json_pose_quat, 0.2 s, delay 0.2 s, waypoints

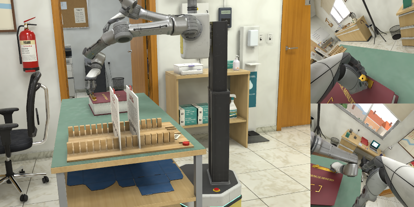R 557 76 1283, 0 0 -100, 100 0 0, 104, tips 9 -10 133, 25 112 135, 7 113 135, -11 113 131. L 707 209 947, 0 0 -100, -23 -97 0, 17, tips 16 -34 134, 25 -66 135, 7 -67 136, -11 -44 66. Base. Camera 211 2231 1333, 5 -97 -23, -100 -4 -3
{"right": {"position": [0.557, 0.076, 1.283], "rotation": [0.000, -0.707, -0.707, 0.001], "gripper": 0.104, "thumb": [0.009, -0.010, 0.133], "index": [0.025, 0.112, 0.135], "middle": [0.007, 0.113, 0.135], "ring": [-0.011, 0.113, 0.131]}, "left": {"position": [0.707, 0.209, 0.947], "rotation": [0.002, -0.994, 0.114, 0.000], "gripper": 0.017, "thumb": [0.016, -0.034, 0.134], "index": [0.025, -0.066, 0.135], "middle": [0.007, -0.067, 0.136], "ring": [-0.011, -0.044, 0.066]}, "base": [0.000, 0.000, 0.000]}

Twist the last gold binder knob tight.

{"left": {"position": [0.705, 0.209, 0.947], "rotation": [-0.002, -0.830, 0.557, 0.000], "gripper": 0.002, "thumb": [0.016, -0.045, 0.131], "index": [0.025, -0.064, 0.135], "middle": [0.007, -0.060, 0.133], "ring": [-0.011, -0.045, 0.063]}}
